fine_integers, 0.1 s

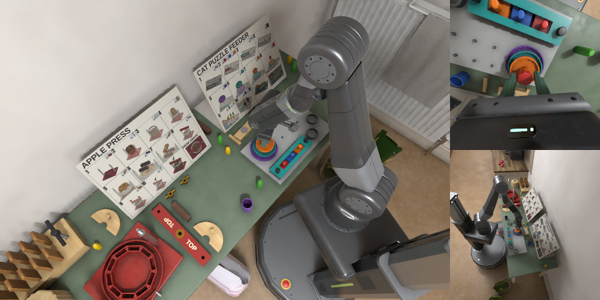R 406 121 98, 0 0 -100, -73 68 0, 37. Base. Camera -38 448 1068, 43 -15 -89, -39 -92 -3
40592,12077,9842,12484,-28790,-8,3719,0,0,0

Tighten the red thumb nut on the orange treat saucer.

40529,12085,9828,17213,-26265,-34,3719,5,0,-1
